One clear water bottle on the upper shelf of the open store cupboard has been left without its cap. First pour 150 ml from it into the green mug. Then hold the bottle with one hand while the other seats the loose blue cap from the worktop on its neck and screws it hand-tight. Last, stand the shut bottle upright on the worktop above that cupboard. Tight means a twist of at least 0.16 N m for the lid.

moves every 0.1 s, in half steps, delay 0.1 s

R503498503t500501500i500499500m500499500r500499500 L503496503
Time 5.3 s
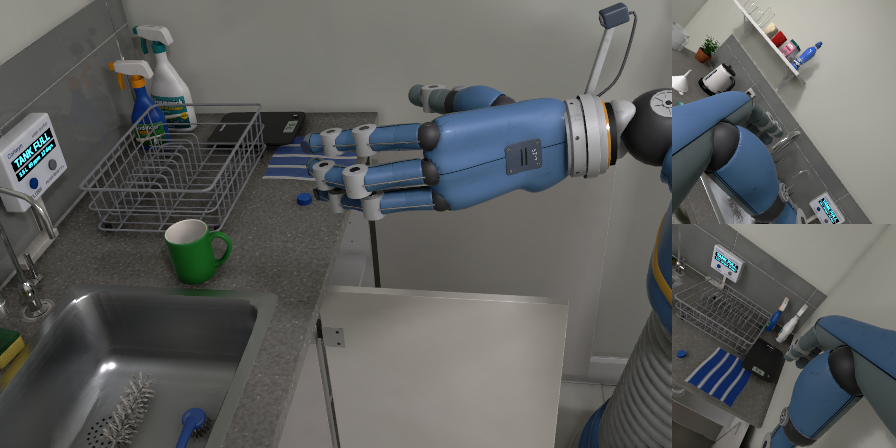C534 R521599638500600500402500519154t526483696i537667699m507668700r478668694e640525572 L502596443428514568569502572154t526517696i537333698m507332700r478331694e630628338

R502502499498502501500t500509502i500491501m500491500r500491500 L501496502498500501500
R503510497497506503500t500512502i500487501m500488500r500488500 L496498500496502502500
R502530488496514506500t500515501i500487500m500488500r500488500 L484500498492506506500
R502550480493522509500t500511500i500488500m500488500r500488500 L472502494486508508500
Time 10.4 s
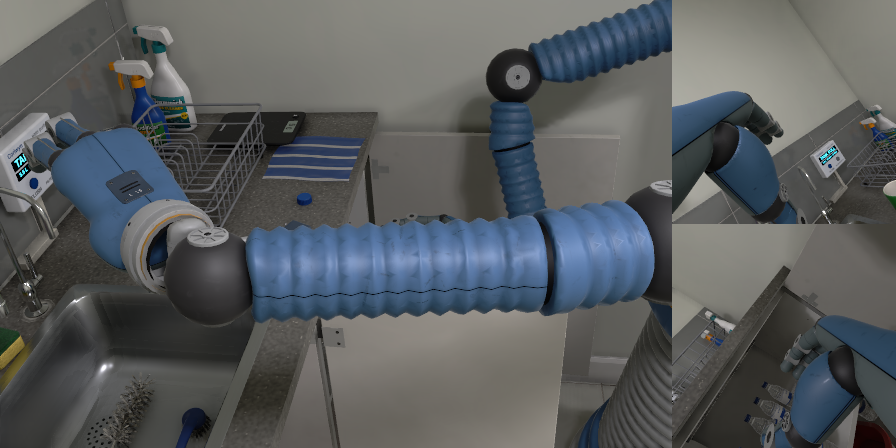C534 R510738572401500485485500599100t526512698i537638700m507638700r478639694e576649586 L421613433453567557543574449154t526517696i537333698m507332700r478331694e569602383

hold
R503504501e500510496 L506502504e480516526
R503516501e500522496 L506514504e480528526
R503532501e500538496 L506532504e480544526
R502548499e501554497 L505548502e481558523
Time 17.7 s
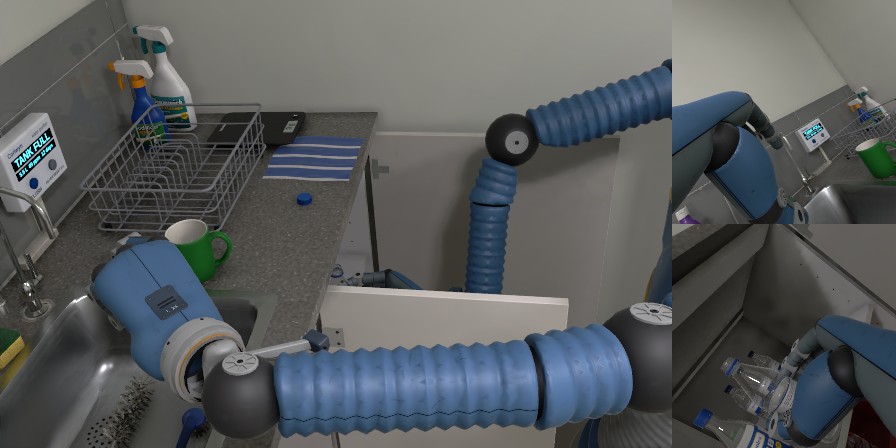C534 R482770565402503481481500598056t526532698i537614699m507614699r478615693e575679583 L421650433453567557543574449068t527489698i527362700m510430620r482436607e569639383

R628448464502490504500 Lt500491500i500511500
R616436462500488504500 Lt500491500i500512499
R599422463499484503500 Lt500491499i501512491
R573400463496480502500e498412494 Lt500491495i502511485e481510523
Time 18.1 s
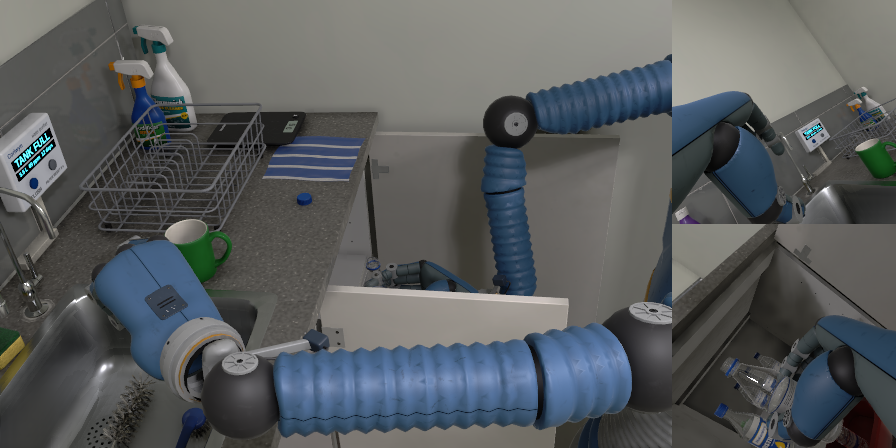C534 R504759558404504474474500597056t526532698i537614699m507614699r478615693e574669583 L421650433453567557543574449044t527475698i528381694m510430620r482436607e569639384

R552382463494474500500e502386499 Lt501491489i503511481
R534366462493472499500 Lt502491484i502503491
R522358460490470498500 Lt501497492i501503495
R514354460490472496500 Lt500498494
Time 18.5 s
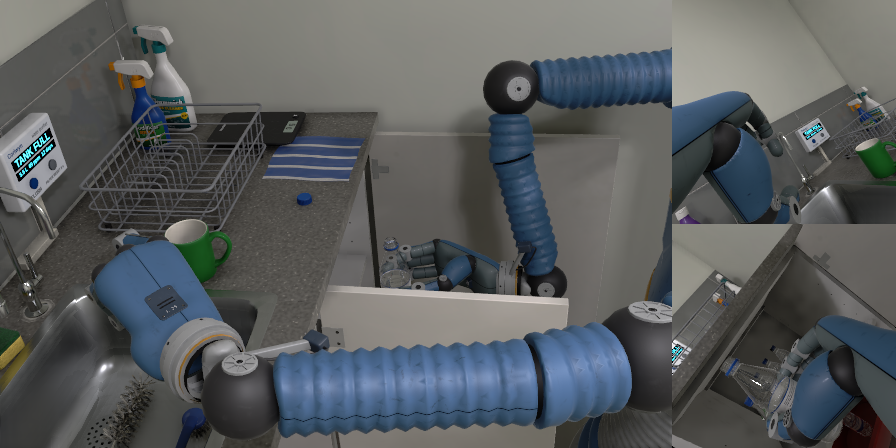C534 R510738551409505459459505591056t526532698i537614699m507614699r478615693e575647584 L421650433453567557543574449031t529466684i530388679m510430620r482436607e569638384

R505354461487474495500t502516498 Lt501496494i500499500
R498352460484478492500e547344541 Lt500495498i500502500m500500498r500500498
R494352459480480489500e559346549 Lt500499498i500501499m501500500r500500499
R491350458479482487500 Lt500499499i500501499
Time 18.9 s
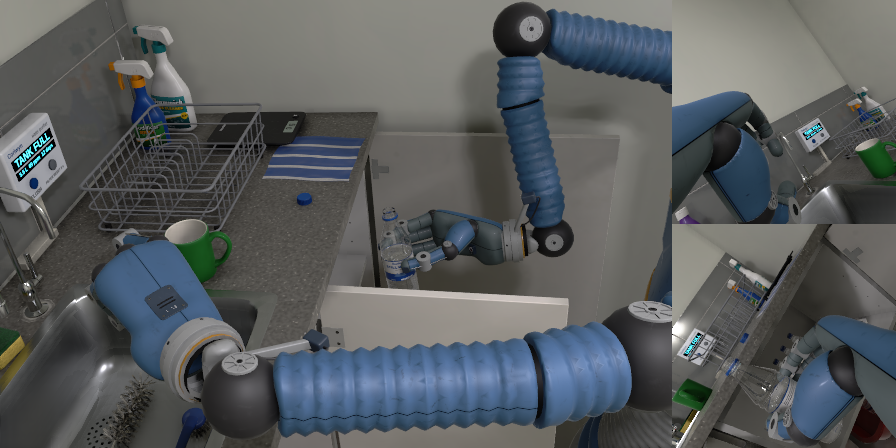C534 R510718544414506449451514586056t527532698i537614699m507614699r478615693e583620591 L421650433453567557543574449027t529462680i530390679m511430619r482436606e569638384

R489352459479482485500 Lt501499497m500500501r500500501
R488352460479484485500 Lt501498497
R488352460479482485500
R482358458479484485500e589400567
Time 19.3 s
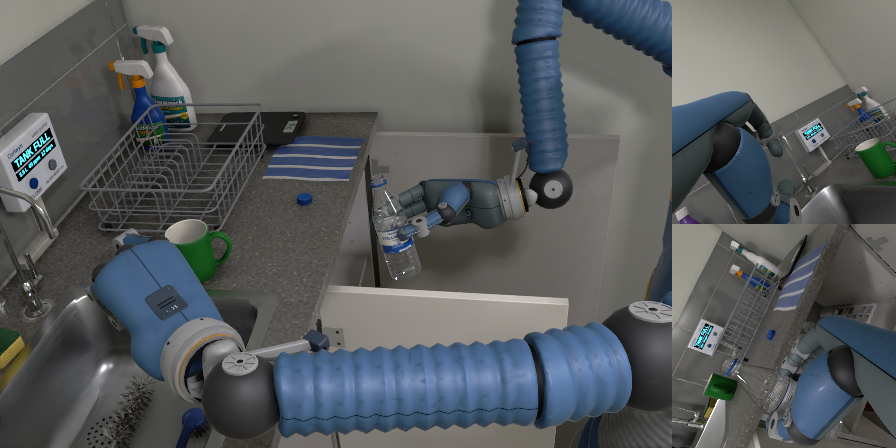C534 R508695537419508441446530578056t527532698i537614699m507614699r478615693e597597603 L421650433453567557543574449025t530461676i530390678m511430619r482436606e569638384

R473372455478484483500e580420558
R452396448478488483500e555448538
R430424442479490481500
R408450436478494479500
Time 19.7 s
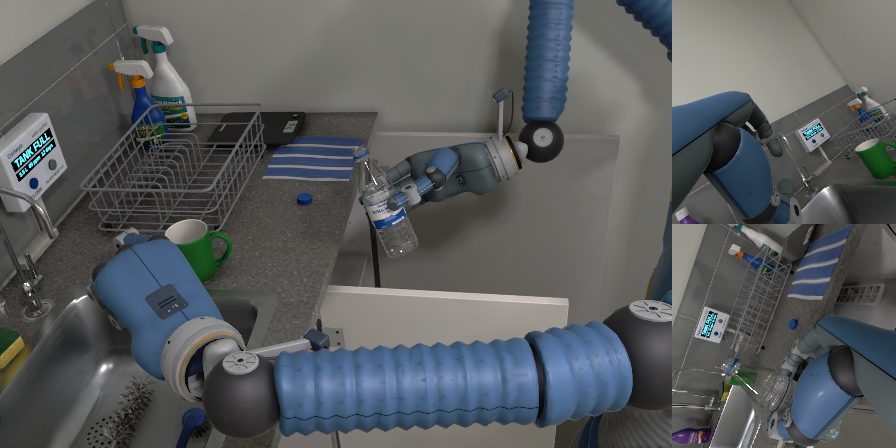C534 R501677528425508435444545570056t527532698i537614699m507614699r478615693e609585611 L421650433453567557543574449025t530460676i530390678m511430619r482436606e569638384

R392472433478496479500
R381486428477498477500
R378496430477500477500
R377496428479500476500
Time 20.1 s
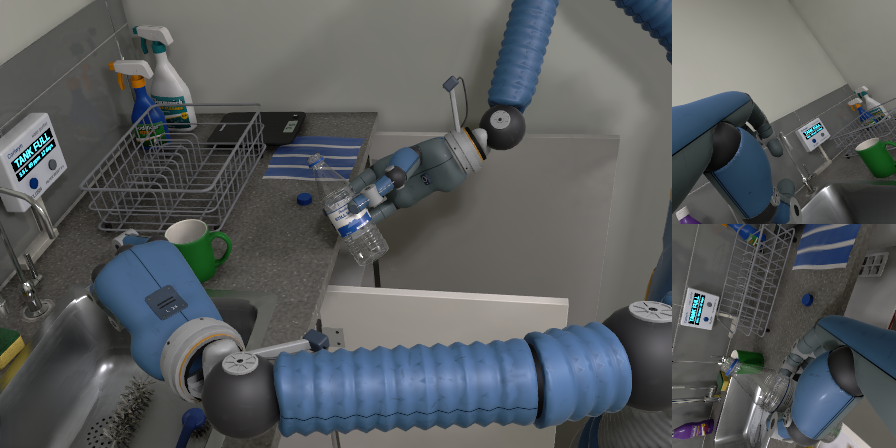C534 R479675514427510432452563561056t527532698i537614699m507614699r478615693e605588606 L421650433453567557543574449025t530460676i530390678m511430619r482436606e569638384

R377498428478502474500
R382496430479502476500
R391494435480502478500e454550400
R401492439482502482500e441578436
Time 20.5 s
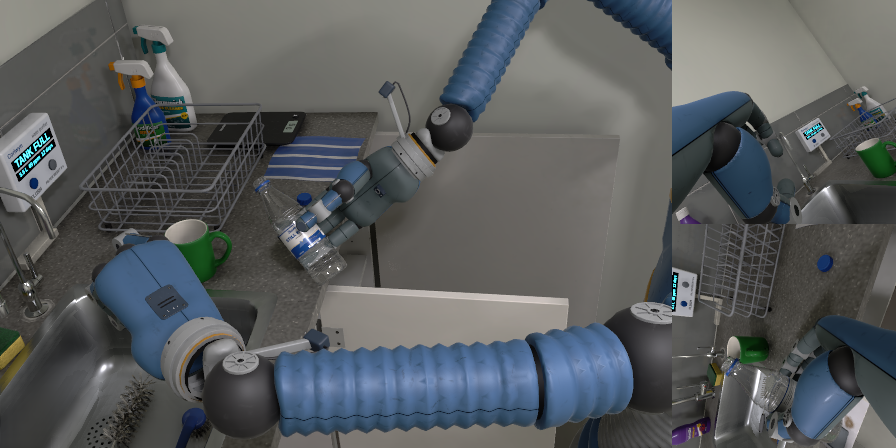C534 R462675504429512431461574554056t527532698i537614699m507614699r478615693e599593591 L421650433453567557543574449025t530460676i530390678m511430619r482436606e569638383

R405492444482502484500e425608471
R411496448484502483500
R427500459486500486500
R447500472489500489500
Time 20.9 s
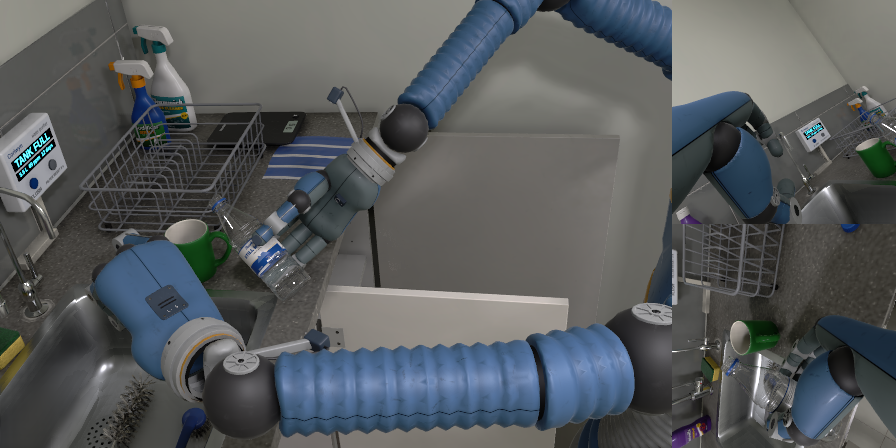C534 R446674494430514430469583547056t527532698i537614699m507614699r478615693e588608588 L421650433452567557543574449025t530460676i530390678m511430619r482436606e569638383

R472502486
R490500496 L508494503
hold
R503498503
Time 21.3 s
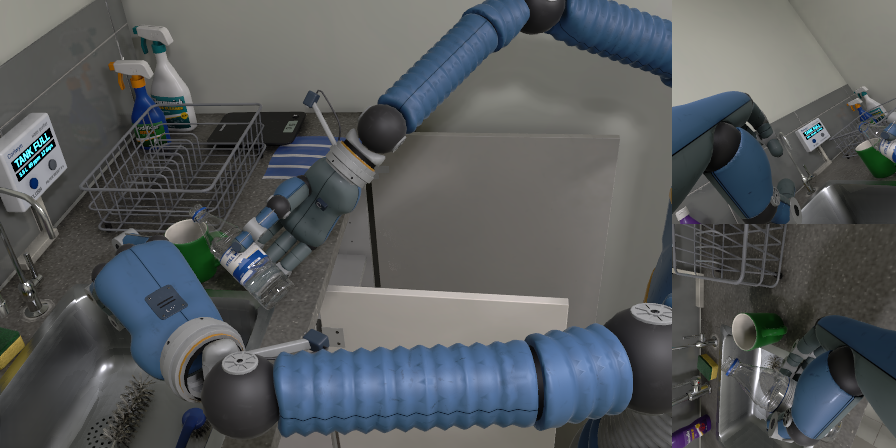C534 R442675492430514430471585545056t527532698i537614699m507614699r478615693e586613587 L421650433453567557543574449025t530460676i530390678m511430619r482436606e569638383

hold
hold
R503496503495500498500
R502496504492502497500
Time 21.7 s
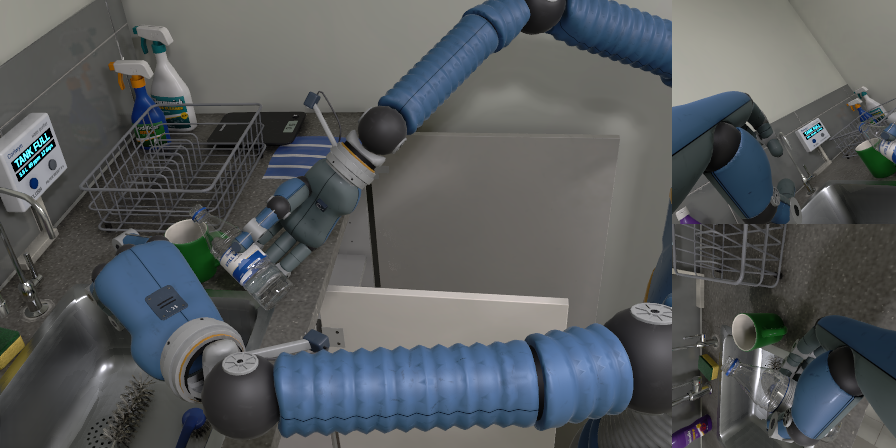C534 R442675492430513430471585545056t527532698i537614699m507614699r478615693e586613587 L421650433453567557543574449025t530460676i530390678m511430619r482436606e569638383

R500494506488502492500
R500494506486500488500
R499494509485500485500
R498492512484498483500
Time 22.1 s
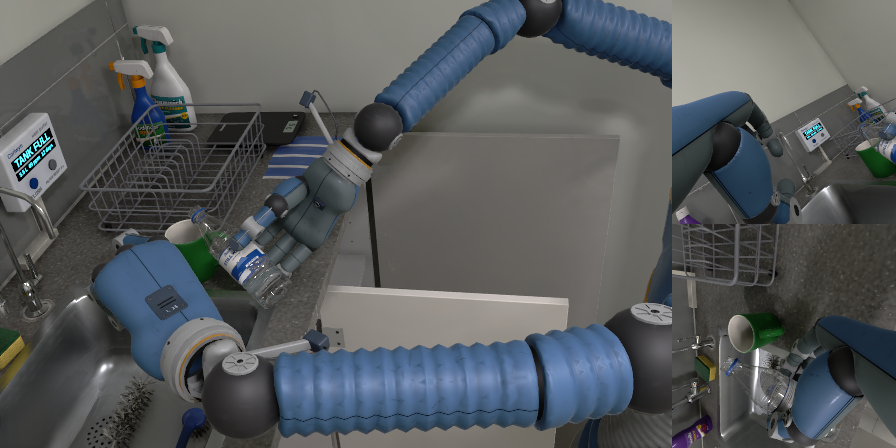C534 R442675493430513429477589539056t527532698i537614699m507614699r478615693e584617590 L421650433453567557543574449025t530460676i530390678m511430619r482436606e569638383

R496492512482500482500
R496492512482498482500
R495492513482500484500
R495490513485500485500
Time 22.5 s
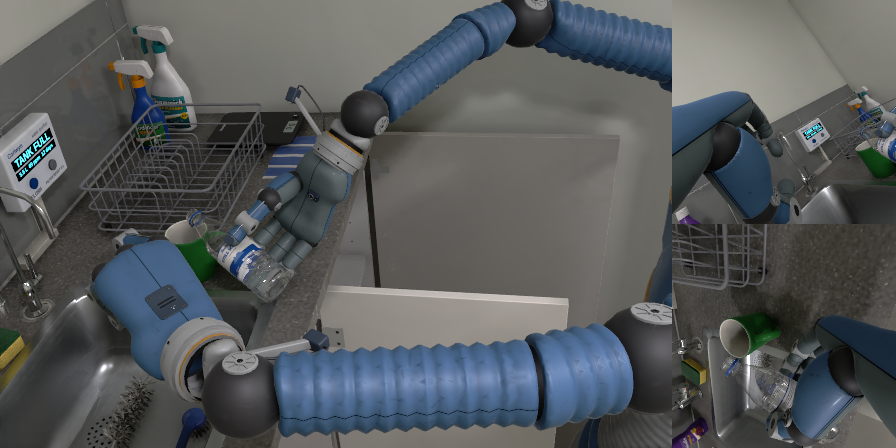C534 R440674494432514428487594530056t527532698i537614699m507614699r478615693e581624594 L421650433453567557543574449025t530460676i530390678m511430619r482436606e569638383

R498492510486500488500
R500490506487498490500
R503492503490500491500
R503490503490500491500
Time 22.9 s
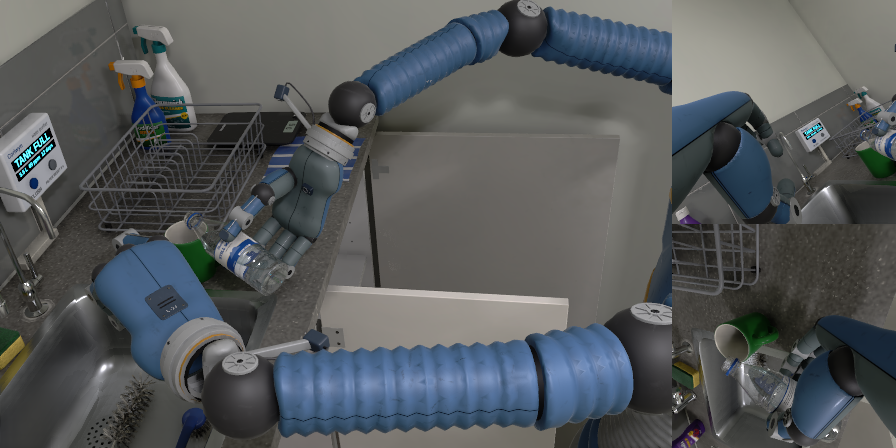C534 R440674495433514427494597524056t527532698i537614699m507614699r478615693e580628595 L421650433453567557543574449025t530460676i530390678m511430619r482436606e569638383

R505490502492500492500
R505490502493500494500
R503490503494500496500
R505490502494500496500
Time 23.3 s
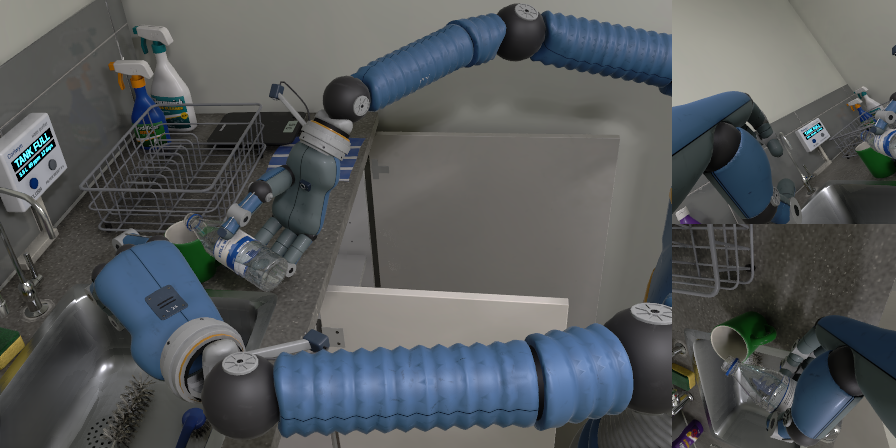C534 R440673495434514426498598520056t527533698i537614699m507614699r478615693e579630595 L421650433453567557543574449025t530460676i530390678m511430619r482436606e569638383

R505492502494500496500
R505492502494500496500
R503490503493500494500
R505490502493500494500
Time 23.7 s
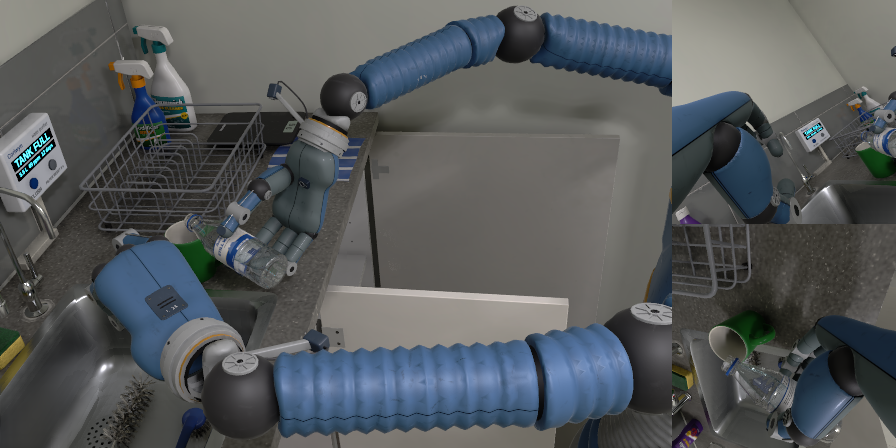C534 R440672496434513426501599516056t527533698i537614699m507614699r478615693e579631595 L421650433453567557543574449025t530460676i530390678m511430619r482436606e569638383

R505490502493500494500
R505492502496500495500
R503490503494500496500
R505490502496500495500
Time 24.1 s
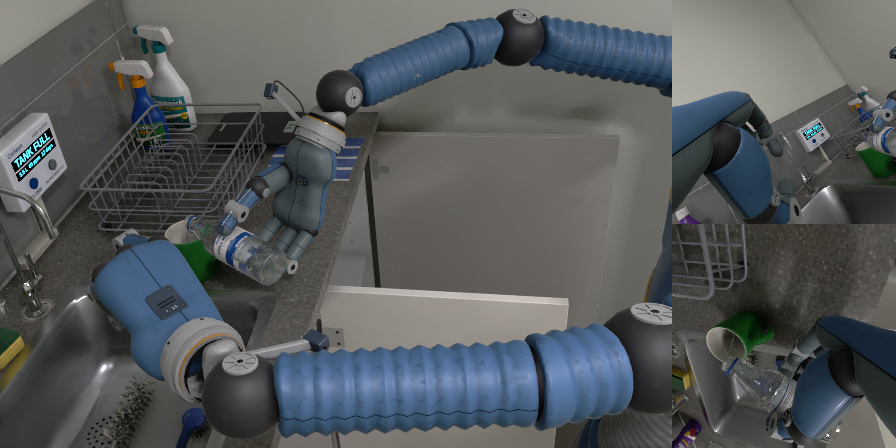C534 R440672496435513425504599514056t527533698i537614699m507614699r478615693e579632594 L421650433453567557543574449025t530460676i530390678m511430619r482436606e569638383

R505492502496500495500
R505492502496500495500
hold
R505492502497500497500
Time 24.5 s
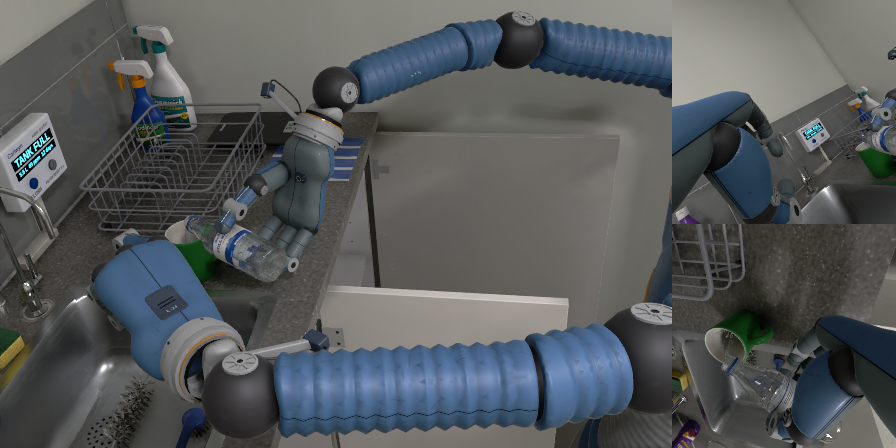C534 R440671496435514425507599512056t527533698i537614699m507614699r478615693e578633594 L421650433453567557543574449025t530460676i530390678m511430619r482436606e569638383

R505492502
hold
hold
hold
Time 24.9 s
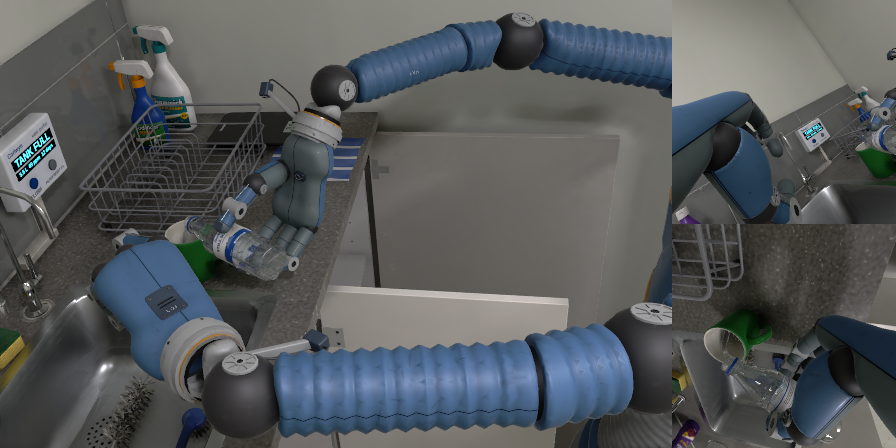C534 R440671495435514425508599511056t527533698i537614699m507614699r478615693e578633593 L421650433453567557543574449025t530460676i530390678m511430619r482436606e569638383

hold
hold
R506494504
R508494503
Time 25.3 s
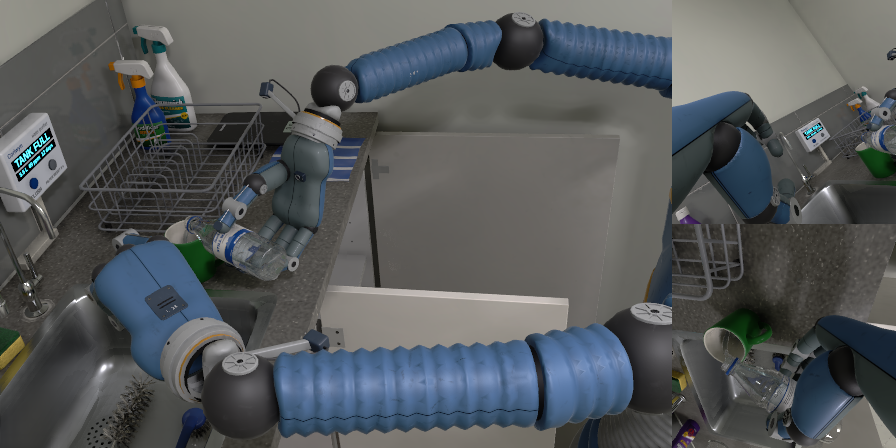C534 R440671495435514425508599511056t527533698i537614699m507614699r478615693e578633593 L421650433453567557543574449025t530460676i530390678m511430619r482436606e569638383

hold
hold
hold
hold
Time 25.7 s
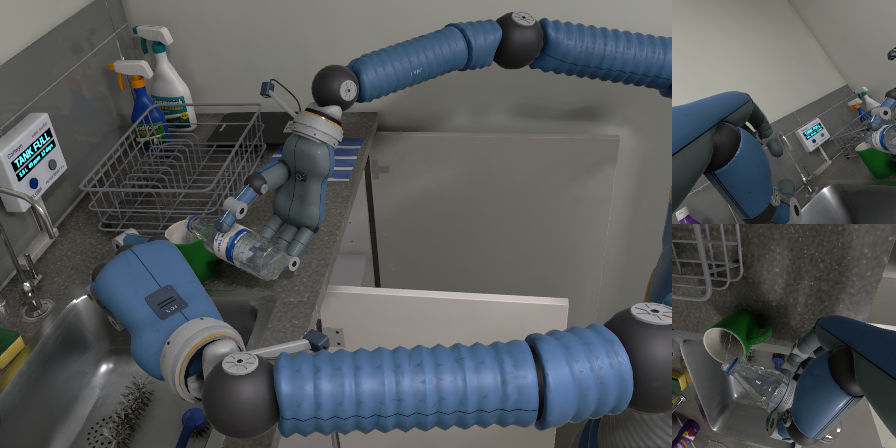C534 R440671496435514425508599511056t527533698i537614699m507614699r478615693e578633594 L421650433453567557543574449025t530460676i530390678m511430619r482436606e569638383

hold
hold
hold
hold
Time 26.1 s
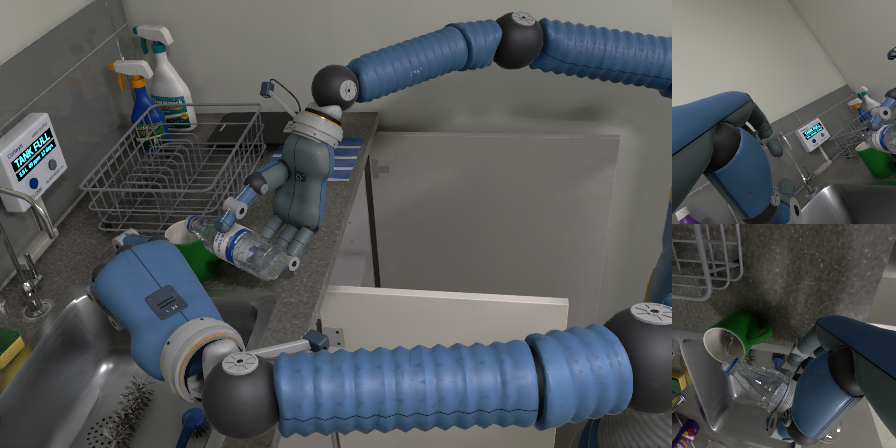C534 R440671496435514425508599511056t527533698i537614699m507614699r478615693e578633594 L421650433453567557543574449025t530460676i530390678m511430619r482436606e569638383

hold
hold
hold
hold
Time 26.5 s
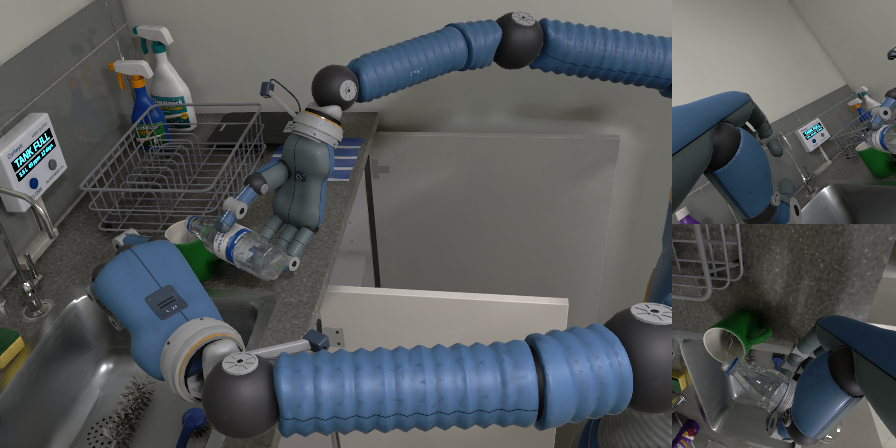C534 R440671496435514425508599511056t527533698i537614699m507614699r478615693e578633594 L421650433453567557543574449025t530460676i530390678m511430619r482436606e569638383

R506494504497500499500
R506492504497500497500
hold
hold
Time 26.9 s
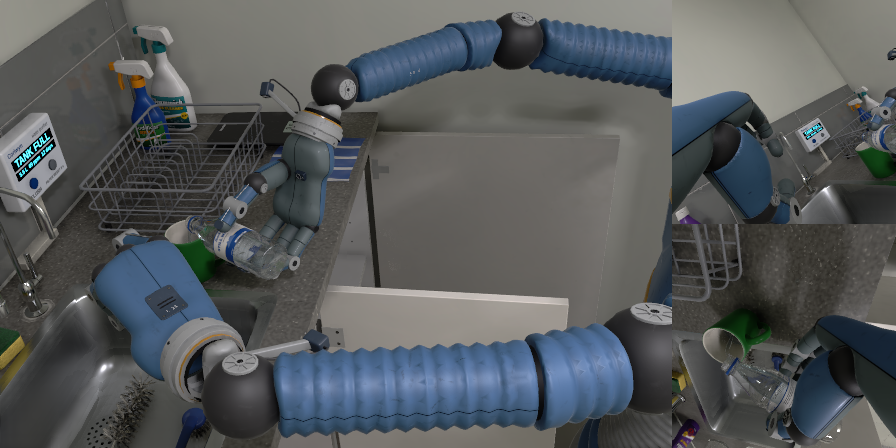C534 R440671496435513425509599510056t527533698i537614699m507614699r478615693e578633594 L421650433453567557543574449025t530460676i530390678m511430619r482436606e569638383

hold
hold
hold
hold
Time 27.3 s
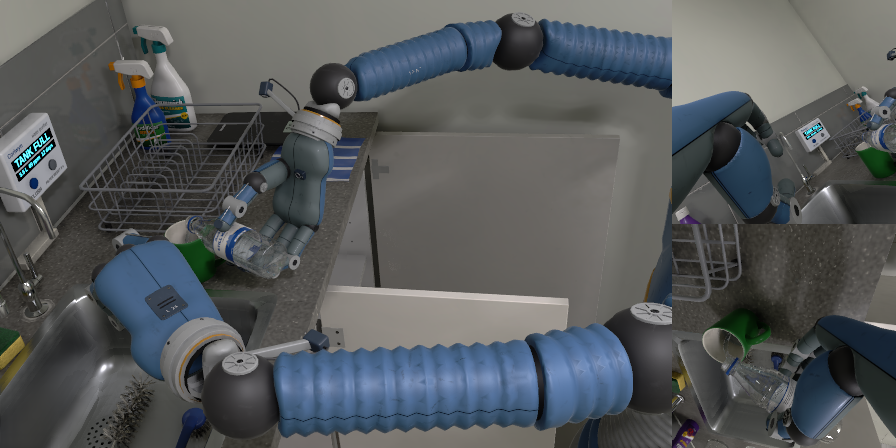C534 R440671496436514425510599510056t527533698i537614699m507614699r478615693e578633594 L421650433453567557543574449025t530460676i530390678m511430619r482436606e569638383

hold
hold
hold
hold
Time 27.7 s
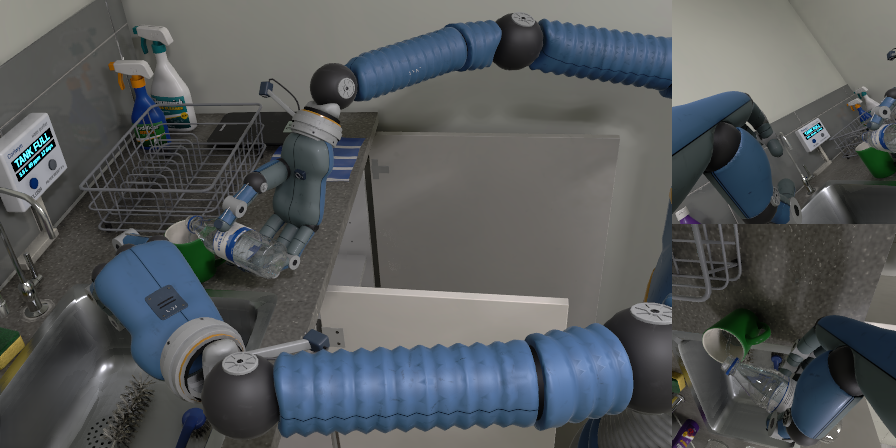C534 R440671496436514425509599510056t527533698i537614699m507614699r478615693e578633594 L421650433453567557543574449025t530460676i530390678m511430619r482436606e569638383

hold
hold
hold
R505494502
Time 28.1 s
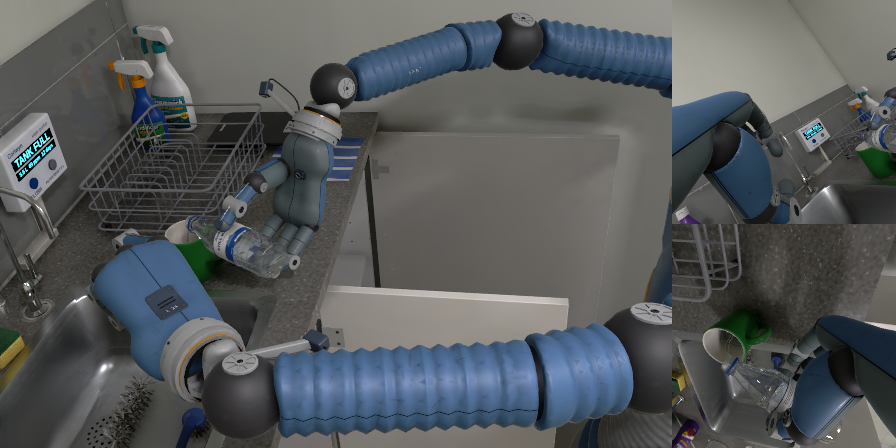C534 R440671496436514425509599510056t527533698i537614699m507614699r478615693e578633594 L421650433453567557543574449025t530460676i530390678m511430619r482436606e569638383

R505494502499500498500
hold
R505494502
hold
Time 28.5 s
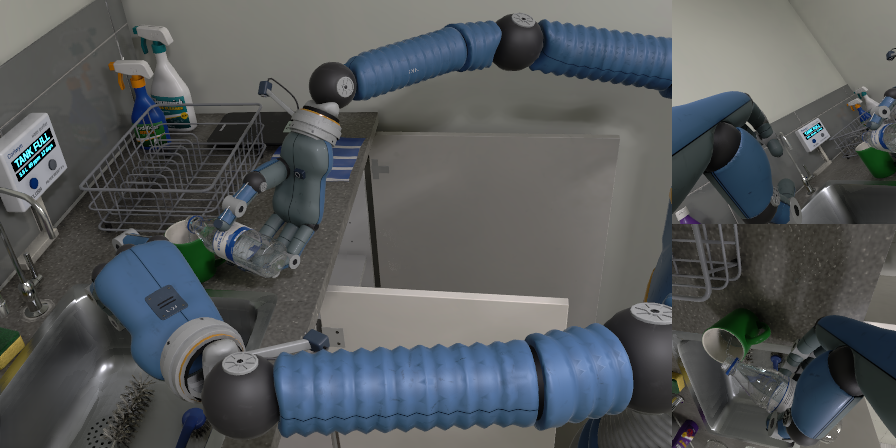C534 R440670496436514425511599510056t527533698i537614699m507614699r478615693e578634593 L421650433453567557543574449025t530460676i530390678m511430619r482436606e569638383

hold
R505498502502500504500
R505502502503500507500
R505506502509502511500
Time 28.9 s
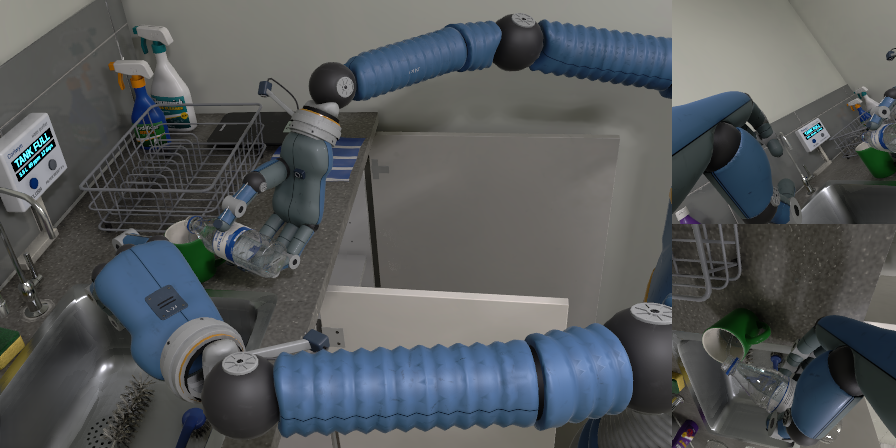C534 R440671496436514425509599510056t527533698i537614699m507614699r478615693e578633593 L421650433453567557543574449025t530460676i530390678m511430619r482436606e569638383

R505508502513502516500
R507508501517500519500
R507506501517500521500
R507504501519500520500
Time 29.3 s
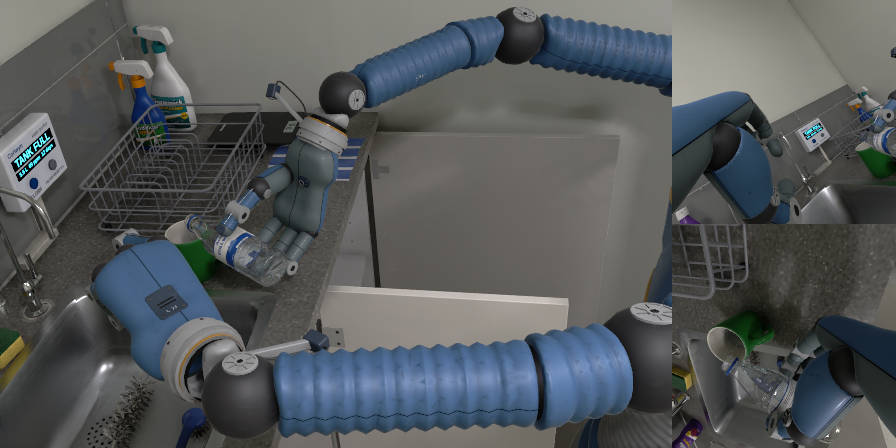C534 R440673495434513426499598518056t527533698i537614699m507614699r478615693e579630596 L421650433453567557543574449025t530460676i530390678m511430619r482436606e569638383

R509504501518500518500
R510502498516500517500
R510500498512500512500
R508498499508500508500
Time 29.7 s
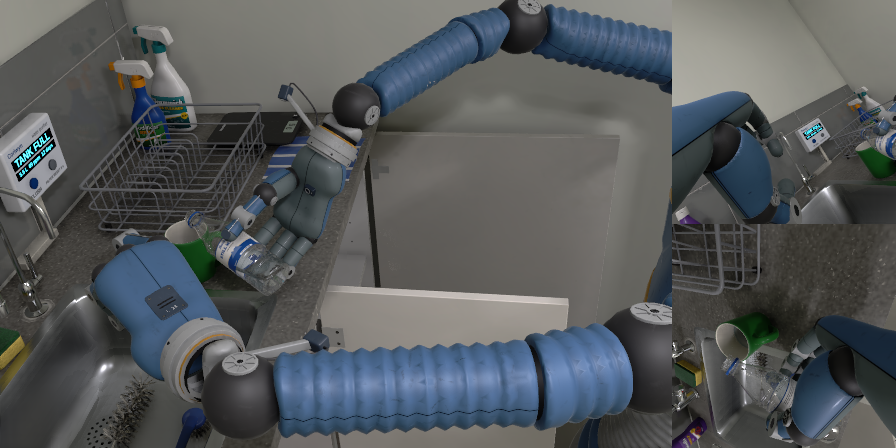C534 R441674495432512427488595527056t527533698i537614699m507614699r478615693e581625596 L421650433453567557543574449025t530460676i530390678m511430619r482436606e569638383

hold
hold
hold
hold
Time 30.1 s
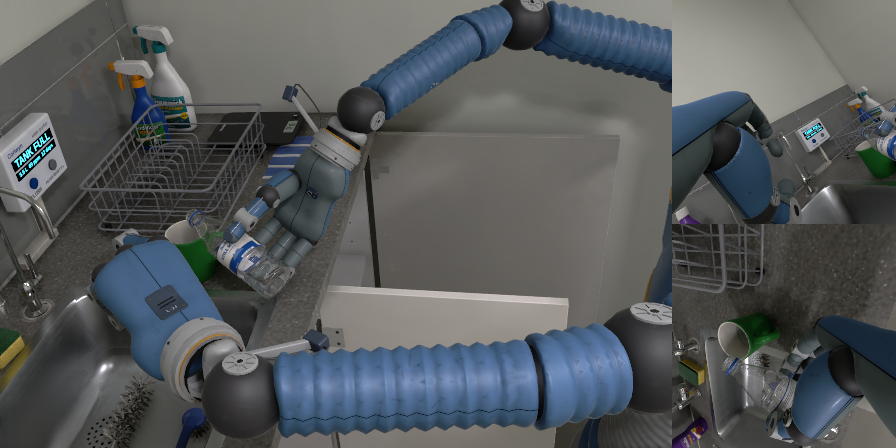C534 R441674495432513428487595529056t527533698i537614699m507614699r478615693e581624596 L421650433453567557543574449025t530460676i530390678m511430619r482436606e569638383

hold
hold
hold
R505496502503500503500 L508496514499496498500
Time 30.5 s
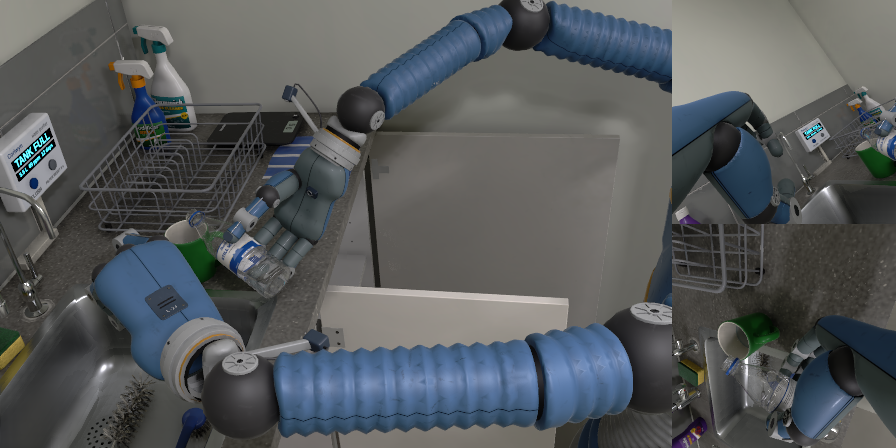C534 R441674495432513428487595529056t527533698i537614699m507614699r478615693e581624595 L421650433453567557543574449025t530460676i530390678m511430619r482436606e569638383

R506496500507500506500 L513498527498492496500
R510496498512500514500 L522500552496486491500
R513494495517500519500e509476464 L528502568495482487500
R523496497521500524500e516456456 L536502591495476483500
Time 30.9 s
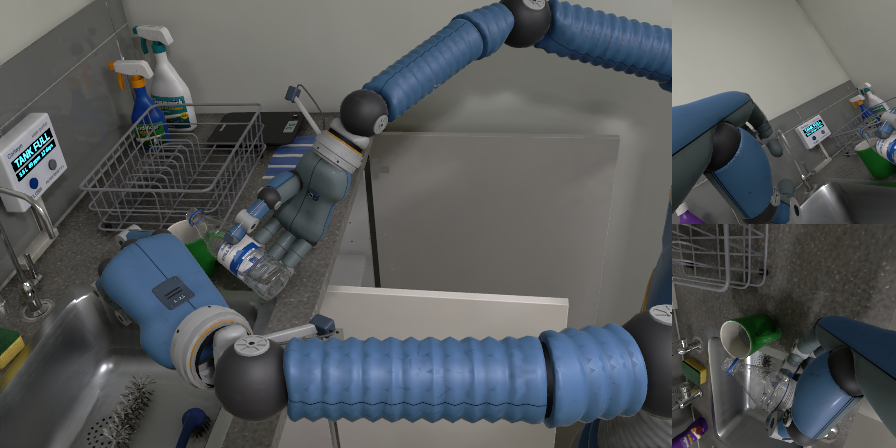C534 R441675494432512428479591536056t527533698i537614699m507614699r478615693e583621594 L423651441453571553551571451025t530460676i530390678m511430619r482436607e575634378

R533496501525500529500e526440448 L541506609493470479500e536434487
R548496512527500528500 L543506619493466479500e529422507
R563496526523500525500 L543506619493468479500e520406533
R576496536521500519500 L541502613494470481500e512384564
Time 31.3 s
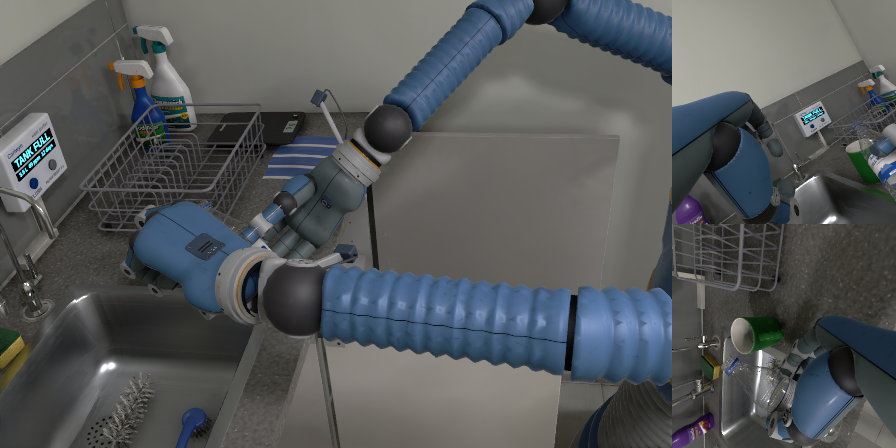C534 R447674495430510429466582546056t527533698i537614699m507614699r478615693e590605587 L428654456453577543566563459025t530460676i530390678m511430619r482436607e582620376

R583498543518500516500 L537502604494474481500e507370595
R589500547515500515500 L534502596492474482500e506364619
R589502552512500514500 L533504590492476482500
R588502550510500513500 L532504586492476482500
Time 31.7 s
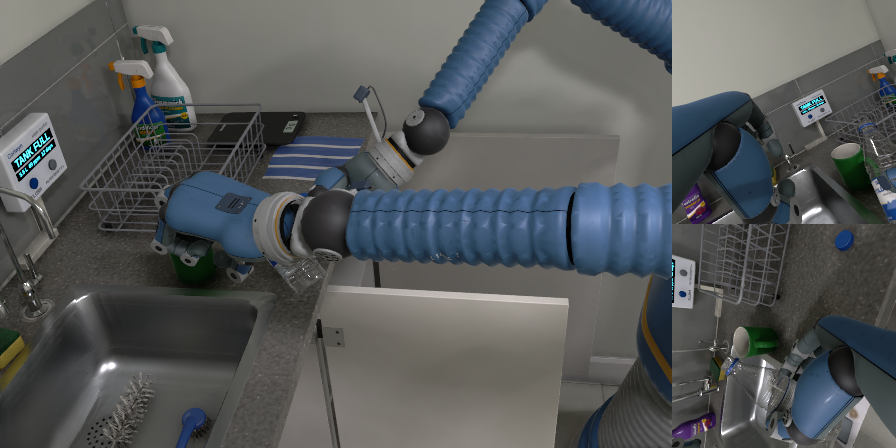C534 R462674504429510430457572554056t527532698i537614699m507614699r478615693e597595593 L434656474457583534579553470025t530460676i530390678m511430619r482436607e586597392

R586498544510498513500 L531504585493476483500
R585496543510498513500 L529502581491476484500
R586496544511496515500 L528502584491476484500
R586498546511496515500 L529502585490474482500
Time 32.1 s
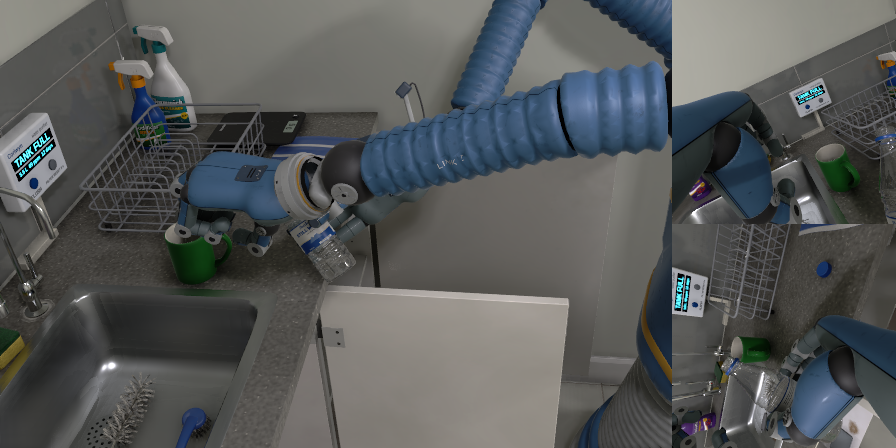C534 R476674511429508430450564558056t527532698i537614699m507614699r478615693e600593604 L439657487461588526587545480025t530460676i530390678m511430619r482436607e590578420

R587498548511496515500 L529504590492474482500e516456704
R592496550511498517500e516494550 L530506598492472480500e516474704
R600496552512498519500e520494548 L532508604492470480500e515494697
R604506552513498521500 L536510613491468478500
